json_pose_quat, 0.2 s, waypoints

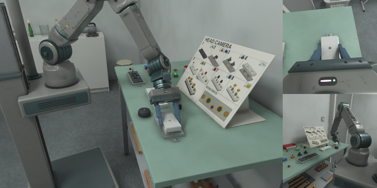R 379 -494 39, -14 -64 -76, -98 21 0, 56. Base. Camera 32 -1015 444, 37 82 -43, 91 -42 -2
{"arm": {"position": [0.379, -0.494, 0.039], "rotation": [0.271, 0.591, -0.728, 0.218], "gripper": 0.056}, "base": [0.000, 0.000, 0.000]}

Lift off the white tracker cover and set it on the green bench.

{"arm": {"position": [0.379, -0.494, 0.063], "gripper": 0.045}}
